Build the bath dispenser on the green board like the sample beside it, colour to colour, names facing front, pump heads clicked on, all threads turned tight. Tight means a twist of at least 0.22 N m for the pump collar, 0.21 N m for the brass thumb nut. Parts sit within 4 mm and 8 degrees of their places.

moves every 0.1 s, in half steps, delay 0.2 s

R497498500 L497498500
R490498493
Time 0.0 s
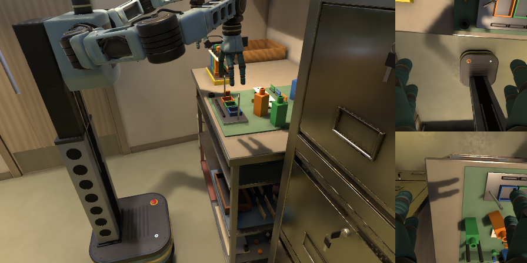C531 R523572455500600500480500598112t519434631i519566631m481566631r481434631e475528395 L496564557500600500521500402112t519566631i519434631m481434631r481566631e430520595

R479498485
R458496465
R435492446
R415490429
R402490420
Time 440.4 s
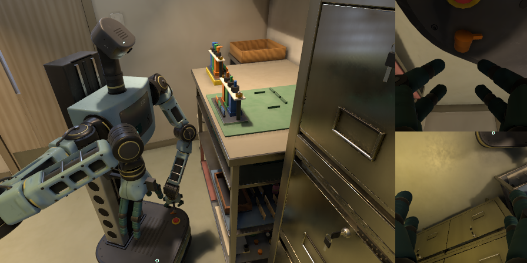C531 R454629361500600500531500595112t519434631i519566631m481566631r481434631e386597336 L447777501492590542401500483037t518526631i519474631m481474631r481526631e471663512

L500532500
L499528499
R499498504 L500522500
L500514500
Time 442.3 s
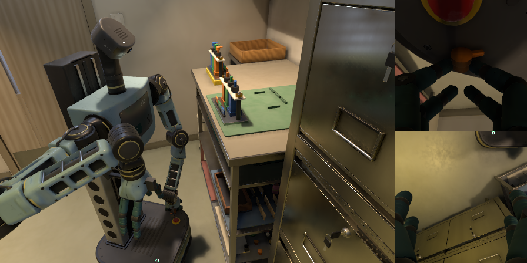C531 R454629361500600500531500595112t519434631i519566631m481566631r481434631e386597335 L447784501497591542400500492015t518515630i519484630m481491628r481509628e463665506

hold
Lr500495498
hold
L500498500
L500494500
L500486500
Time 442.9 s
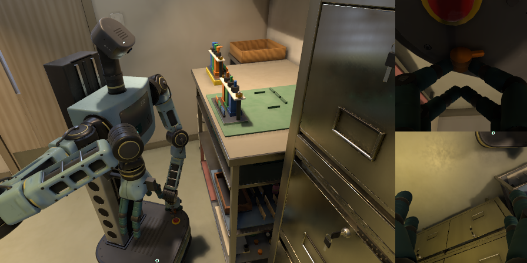C531 R454629361500600500531500595112t519434631i519566631m481566631r481434631e386597335 L447784501497591542400500492015t518515630i519484630m481494627r481506627e463665506

L499476501
L500466503
L499460501e540486530
L500464503
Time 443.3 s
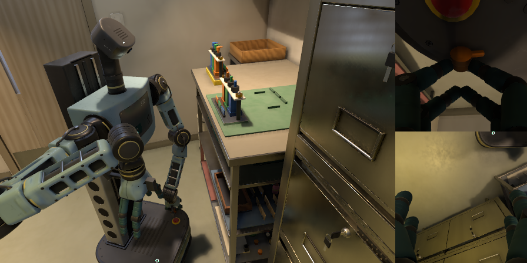C531 R454629361500600500531500595112t519434631i519566631m481566631r481434631e386597335 L447782501497591542400500492014t518515630i519484630m481494627r481506627e465665508

L499472501
hold
Li500515495m500504498r500496498
L499498501
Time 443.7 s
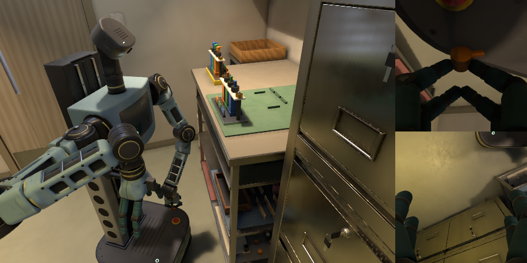C531 R454629361500600500531500595112t519434631i519566631m481566631r481434631e386597335 L447776501497591542400500492014t518515630i519484630m481494627r481506627e471663512

hold
Lt500492497i500514494
Lt500493498i500513495m500503499r500497499
L500498500t500498500i500505498m500496502r500504502
L500494500t501499500i500504499m500495502r500506502
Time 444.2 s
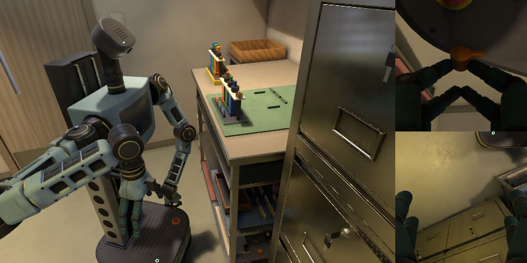C531 R454629361500600500531500595112t519434631i519566631m481566631r481434631e386597335 L447776501497591542400500492013t518514630i519484631m481494627r481506627e472662513

L500490500r500505502
L500490503
L500488503t500497499
L500488500
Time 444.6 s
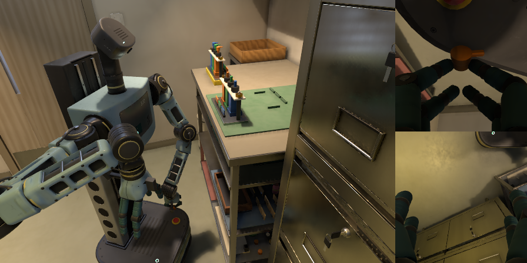C531 R454629361500600500531500595112t519434631i519566631m481566631r481434631e386597335 L447775501497591542400500492015t519515631i519484631m481490629r481510629e472662513

L500488500
L500488500
L499488501
L499488501
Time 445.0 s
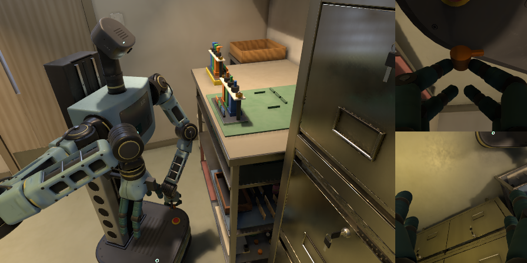C531 R454629361500600500531500595112t519434631i519566631m481566631r481434631e386597335 L447773501497591542400500492015t519515631i519484631m481489629r481511630e474661514

hold
L500494500
hold
hold
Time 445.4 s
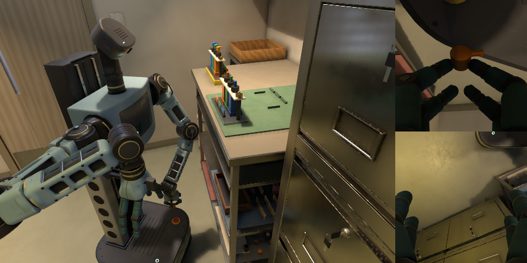C531 R454629361500600500531500595112t519434631i519566631m481566631r481434631e386597335 L447771501497591542400500492015t519515631i519484631m481489629r481511630e476660515

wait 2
R499494501 L499496501
R499488501e500488500 L499490501e499490499
R499478501e500478500 L499480501e499478499
R497468503e499466501 L500468500e497468497
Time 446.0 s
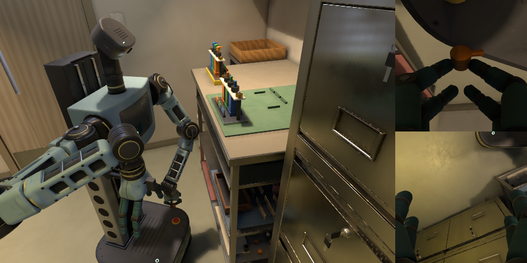C531 R454629361500600500531500595112t519434631i519566631m481566631r481434631e386597335 L447771501497591542400500492015t519515631i519484631m481489629r481511630e476660515

R497458503e500456500 L500458500e499458499
R499448501e500450500 L500450500i501505498e500450500
R500438503e503444500 L500440503e503444503
R500430503e504442499 L499432501e507440504
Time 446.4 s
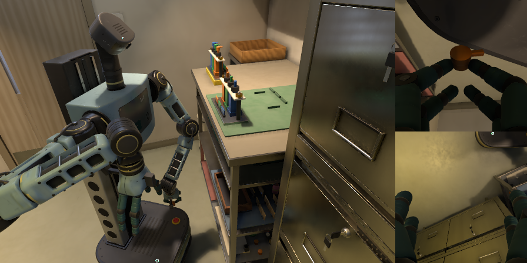C531 R454625361500600500531500595112t519434631i519566631m481566631r481434631e386593336 L447766501497591542400500492015t519515631i519484631m481489629r481511630e476656515

R499432504e504442499 L499432501e507440504
R497438503e503444500 L499440501e504442501
R497444503e500446500 L500446503i501505498e500446500
R499444501e500446500 L501446501i501505498e500446500
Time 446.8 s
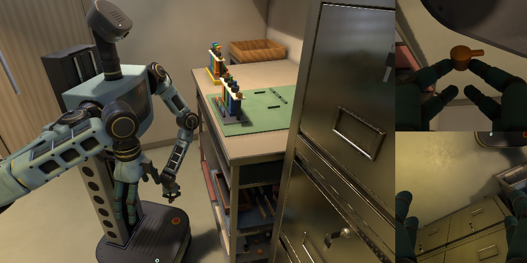C531 R454614361500600500531500595112t519434631i519566631m481566631r481434631e387583335 L447755501497591542400500492015t519515631i519484631m481489629r481511630e477646516

R499442501e500444500 L501444501i501505498e500446500
R500444503e500444500 L500446500i501505498e499446499
R499444504e500444500 L499446501i501505498e499446499
R499446504e500446500 L499448501i502505499e499446499
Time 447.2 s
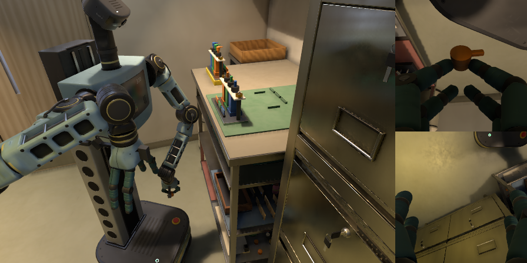C531 R454605361500600500531500595112t519434631i519566631m481566631r481434631e387574335 L447746501497591542400500492015t519515631i519484631m481489629r481511630e477637516

R497444503e500446500 L499444501i502504499e500446500
R499444501e500446500 L499446501i502504499e500446500
R499446501e500446500 L499446501i502505498e499446499
R499444501e500444500 L499446501i502505498e500446500
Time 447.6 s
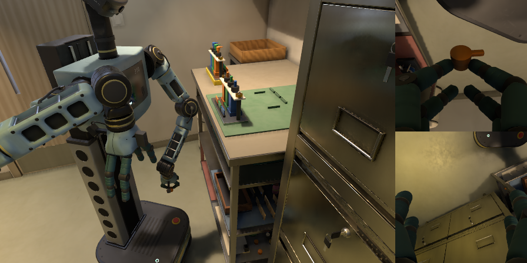C531 R454594361500600500531500595112t519434631i519566631m481566631r481434631e387563335 L447736501497591542400500492015t519515631i519484631m481489629r481511630e477626516

R497444503e500446500 L500446500i502505498e500446500
R497446503e500446500 L500446500i502504499e500446500
R499444504e500446500 L501446501i502504499e500446500
R499446504e500446500 L500446503i502504499e499446499
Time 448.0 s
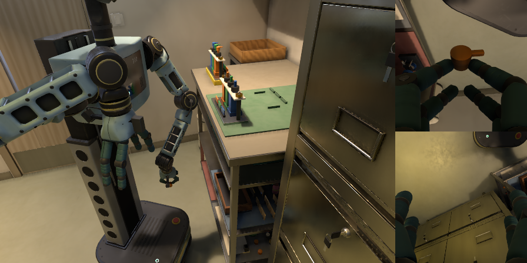C531 R454587361500600500531500595112t519434631i519566631m481566631r481434631e387556335 L447728501497591542400500492015t519515631i519484630m481489629r481511630e477619516

R499444504e500444500 L499446501i502505498e499446499
R497444503e500444500 L499446501i502505498e499446499
R499442501e500444500 L499444501i502505498e500446500
R499444501e500446500 L499446501i502504499e500446500
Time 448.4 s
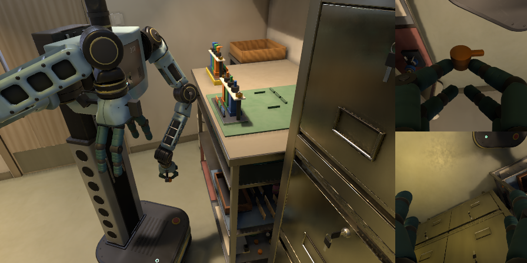C531 R454577361500600500531500595112t519434631i519566631m481566631r481434631e387545335 L447718501497591542400500492015t519515631i519484631m481489629r481511630e477608516

R499446501e500446500 L499446501i502504499e500446500
R499446504e500446500 L499448501i502504499e499446499
R499442504e500446500 L499444501i502505499e500446500
R499444504e500446500 L499446501i502505498e499446499
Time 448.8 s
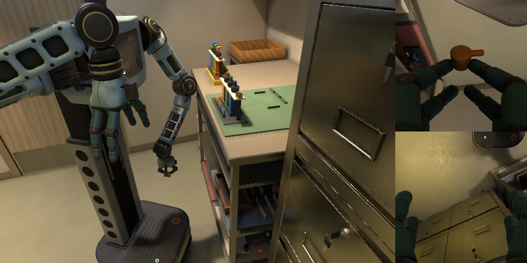C531 R454569361500600500531500595112t519434631i519566631m481566631r481434631e387538335 L447710501497591542400500492015t519515631i519484631m481489629r481511630e477601516

R497444503e500446500 L500446503i502505498e500446500
R497446503e500446500 L500446503i502505498e499446499
R497448503e497444500 L499450501i502504499e496446499
R497454503e496444501 L499456501i502504499e491450494
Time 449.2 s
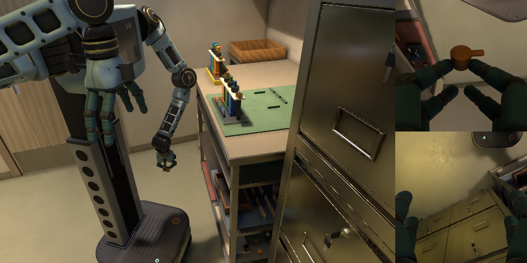C531 R454559361500600500531500595112t519434631i519566631m481566631r481434631e387527335 L447700501497591542400500492015t519515631i519484630m481489629r481511630e477590516

R497464503e496454501 L499466501i502504499e491460494
R500476503e499470501 L499476501i502505499e496472496
R500486503 Li502505498e499486499
Li502505498
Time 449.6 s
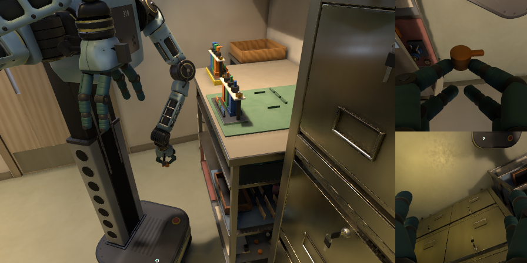C531 R454552361500600500531500595112t519434631i519566631m481566631r481434631e386520336 L447694501497591542400500492015t519515631i519484631m481489629r481511630e476583515

Li502505498
Li502504499
Li502504499
Li502504499
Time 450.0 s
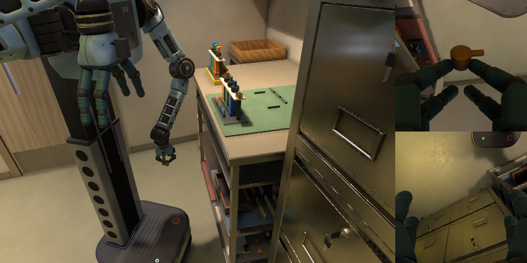C531 R454551361500600500531500595112t519434631i519566631m481566631r481434631e386518336 L447692501497591542400500492015t519515631i519484630m481489629r481511630e476582515

Li502505498
L501494501499498499500i502505498
L507482501499488496500i502505498
L516464504497474492500i502504499
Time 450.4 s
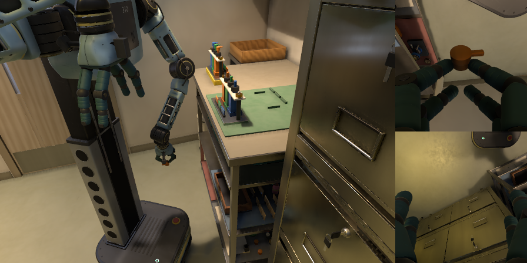C531 R454551361500600500531500595112t519434631i519566631m481566631r481434631e386518335 L447692501497591542400500492015t519515631i519484631m481489629r481511630e476582515

L528438505497452486500i502504499
L541416509497434480500i502504499
L550398509497420477500i502504499
L554388510498412476500t499496499i502506498m500501500r500499499
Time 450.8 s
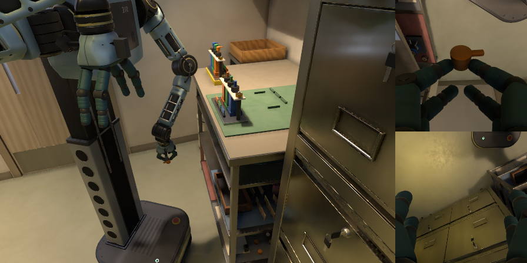C531 R454551361500600500531500595112t519434631i519566631m481566631r481434631e386518335 L449687501495591541402504480015t519515631i519484631m481489629r481511630e480579519

L555382509498406476500i502507498m500502500r500498499
L555382509500404477500t500495498i502508497m500503499r500497499
L555382509501404479500i502509497m500503499r500496499
L557382510504404482500t500495498i502509497
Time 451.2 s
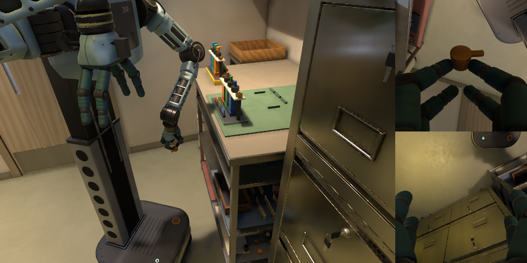C531 R455551361500600500531500595112t519434631i519566631m481566631r481434631e386518336 L457670502489593535423514438015t518515631i519484631m481489629r481511629e488569535

L557380513504406484500i502509497
L555382517504408487500t500495499i502509497
L554382522503410489500i502509497
L551382527503410491500i502508497r500501500
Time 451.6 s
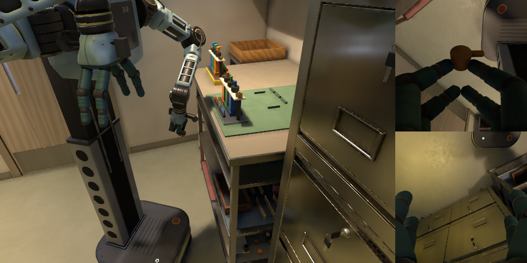C531 R454551361500600500531500595112t519434631i519566631m481566631r481434631e386518336 L466650503482594528469521407014t518514631i519484631m481492628r481507628e489557551

L553382529503412494500t500496499i502507498m500499501
L551382530504412496500t500497499i502505498m500498501r500503501
L551384530504412499500i502504499m500497501r500504501
L553384529506412500500t500498499i502503499m500497501r500504502
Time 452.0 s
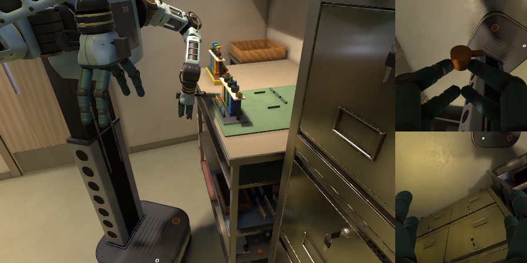C531 R455550361500600500531500595112t519434631i519566631m481566631r481434631e386518336 L475631506476596518519522404014t518515631i519484631m481492629r481508628e484543564

L558386529506414500500i501503499m500497501
L564390529506414500500i501504499
L570396529507414498500t500497499i501506499m500501500r500499500
L577400530507414498500t500496499i501507498m500502499r500497499
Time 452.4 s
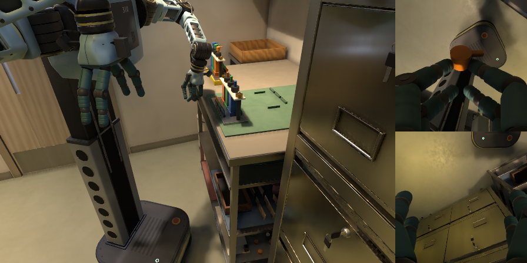C531 R454550361500600500531500595112t519434631i519566631m481566631r481434631e386518336 L484612511471596507563524426015t518515631i519484631m481489630r481512630e476530573

L581404528507416496500i501507498m500503499
L584406528506416497500i501507498m500502499
L587408528506416497500t500497499i501505498m500499500r500501500
L590416528501420496500i501504499
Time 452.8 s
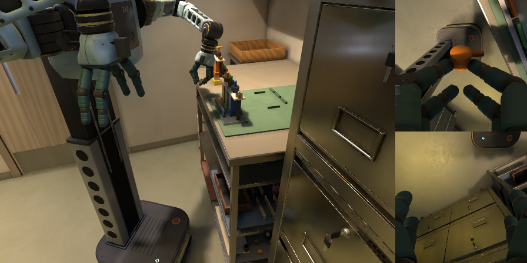C531 R454550361500600500531500595112t519434631i519566631m481566631r481434631e386518336 L497595515472596496590525464014t518515631i519484631m481490629r481510630e469522577

L597432527496428490500t500498500i501504499m500497501r500503501
L604456522488438483500i501503499
L612478519483448475500i501503499
L619496518478456468500i501503499
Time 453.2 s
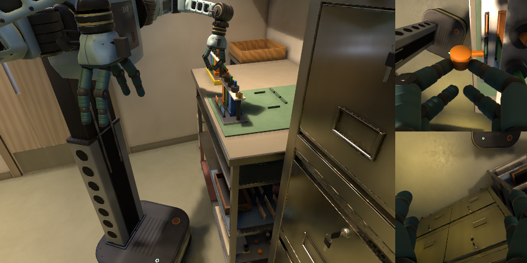C531 R455550361500600500531500595112t519434631i519566631m481566631r481434631e386518336 L512581520479597486597522508015t518515631i519484631m481489629r481511630e467520578

L622504518477460464500t500498499i501503499r500501500
L620514516477464464500m500499500
L611528515478470468500i500502499r500501500
L598546511483476475500
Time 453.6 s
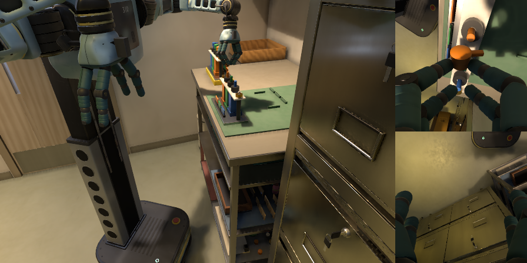C531 R455550361500600500531500595112t519434631i519566631m481566631r481434631e386518336 L531579522499596472594510533015t518515632i519484631m481488630r481512630e467520578

L582568507488484483500i501503499
L571584502t500497499i501506498m500501500r500498500
L562596499i501507498m500503499r500497499
L554602499t500496499i501508498e559534465
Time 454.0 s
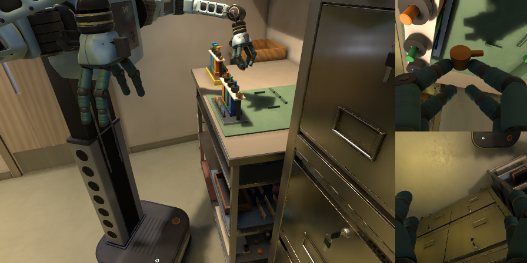C531 R454550361500600500531500595112t519434631i519566631m481566631r481434631e386518336 L549585524517591463589502546015t518515631i519483631m481487630r481513630e471522576

L550602501i501506498e553534462
L542598499t500497499i501505498m500500501
L531592499i501504499m500499501r500501501
L520586500t500498499i501503499m500498501r500502501
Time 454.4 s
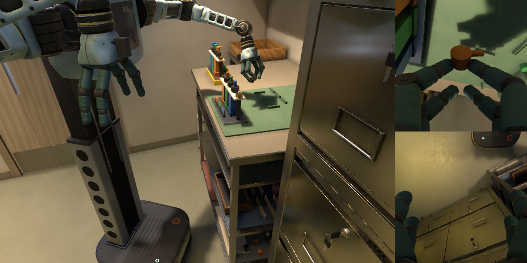C531 R455550361500600500531500595112t519434631i519566631m481566631r481434631e386519336 L559601524519591462588501547014t518515631i519484631m481489629r481511630e480528571

L508578500
L501572501m500498500r500502500
L497562500t500499500i500503499
L497550500r500501500
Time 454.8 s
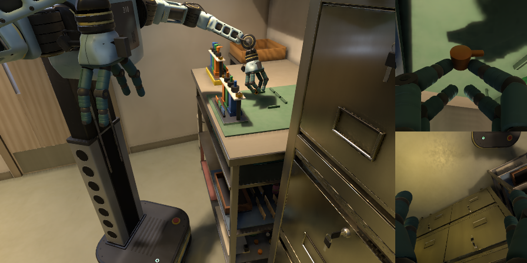C531 R455550361500600500531500595112t519434631i519566631m481566631r481434631e386519336 L564616524519591463588501547015t518515631i519484631m481488630r481512630e486534565

L497538500t500497499i500505498m500501499r500499499
L497528500t500496499i500506498m500503499r500497499
L497516500
L499508501t500495498i501507497m500504499r500496499
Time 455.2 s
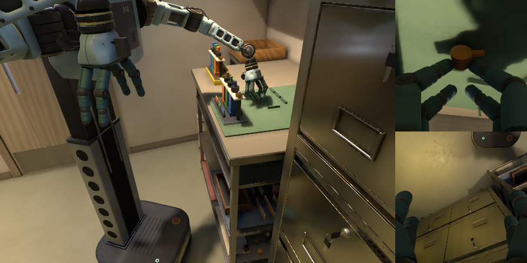C531 R455550361500600500531500595112t519434631i519566631m481566631r481434631e386519336 L564625524519591463588500547015t518515631i519484631m481487630r481513630e488538562

Lt500496499i501507498m500502500r500498500
Lt500497499i501505498m500500501r500500501
L497500500i501504499m500498501r500502501
Lt500498499m500497501r500503501
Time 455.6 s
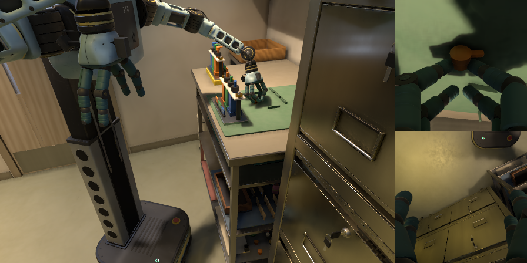C531 R454550361500600500531500595112t519434631i519566631m481566631r481434631e386519336 L564628524520591463588500547014t518514631i519484631m481491629r481509629e489539562

Li501503499
Lt500499499i500502499
Lt500499500i500501500m500501500r500499500
Lt500501500i500499500m500501500r500499500
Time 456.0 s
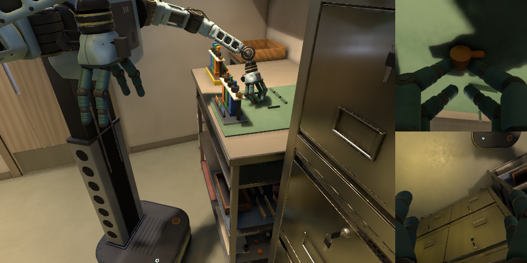C531 R455550361500600500531500595112t519434631i519566631m481566631r481434631e386519336 L564628524520591463588500547015t518515631i519484631m481488630r481512630e489540562

Lt500503500i500497500m500498500r500502500
Lt500505500i500495500m500495500r500505500
Lt500511500i500488500m500487501r500513501
Li500492500m500488501r500512501
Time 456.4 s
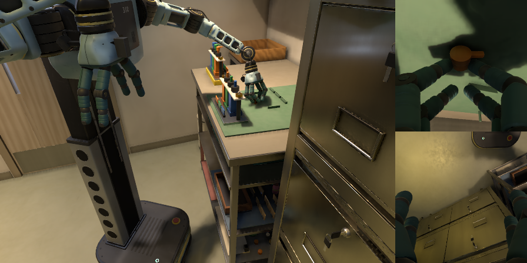C531 R455550361500600500531500595112t519434631i519566631m481566631r481434631e386519336 L564628524520591463588500547018t518517631i519482631m481488630r481512630e489540562

Lt500506500i500495500m500490501r500510501
hold
Lm500497500r500503500
hold
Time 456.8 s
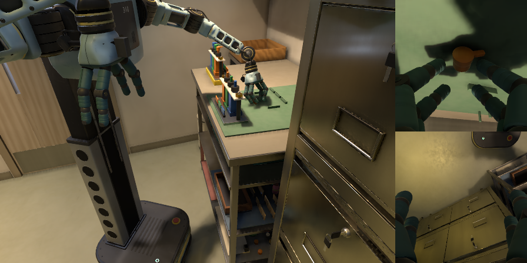C531 R455550361500600500531500595112t519434631i519566631m481566631r481434631e386519336 L564628524520591463588500547036t518526631i519474631m481477631r481523631e489540562

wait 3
L497496500
L497494500
L497492500
hold
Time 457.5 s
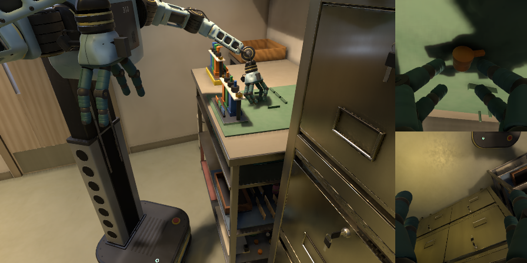C531 R455550361500600500531500595112t519434631i519566631m481566631r481434631e386519336 L564628524520591463588500547036t518526631i519474631m481474631r481526631e489540562

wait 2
L500498500
hold
L500494500
L497484500
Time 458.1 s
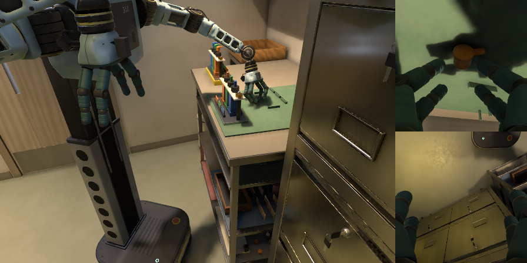C531 R455550361500600500531500595112t519434631i519566631m481566631r481434631e386519336 L564627524520591463588500547036t518526631i519474631m481474631r481526631e488539562

L497466500
L497440500
L499414501
L497390500
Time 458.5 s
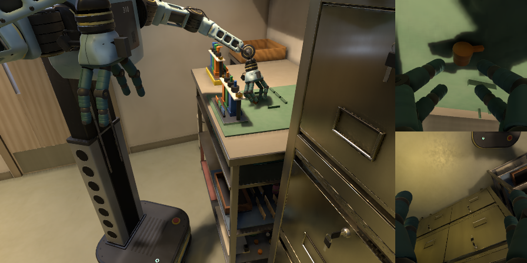C531 R455550361500600500531500595112t519434631i519566631m481566631r481434631e386519336 L564625524520591463588500547036t518526631i519474631m481474631r481526631e488538563

L497376500
L497374500
L499386499
L499412499
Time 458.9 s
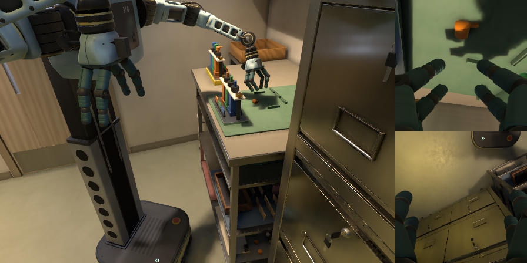C531 R455550361500600500531500595112t519434631i519566631m481566631r481434631e386519336 L564609524520591463588500547036t518526631i519474631m481474631r481526631e485532567

L499442499
hold
L499488501
hold
